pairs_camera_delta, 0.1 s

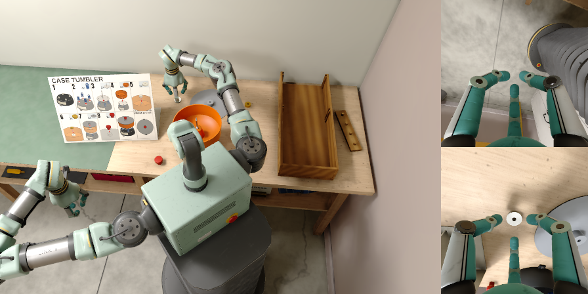R -209 -253 1611, 2 56 83, 93 30 -23, 49, tips 0 -32 147, 28 16 147, -28 16 147. L -509 213 1190, 1 56 83, 77 -54 35, 20, tips 0 18 147, 15 -9 147, -15 -9 146. Base. Camera 1238, -2 -56 -83

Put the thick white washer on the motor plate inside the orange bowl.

R: position x=+0 y=+8 z=+15 rotation rx=+0.2 ry=-0.5 rz=+0.3 grip=-7 thumb thumb_x=+0 thumb_y=+1 thumb_z=+0 index index_x=-1 index_y=-1 index_z=+0 middle middle_x=+1 middle_y=+0 middle_z=+0 | L: position x=+0 y=+0 z=+0 grip=+1 index index_x=+0 index_y=+0 index_z=+0 middle middle_x=+0 middle_y=+0 middle_z=+0 | base forward=+0 left=+0 turn_left=+0.0
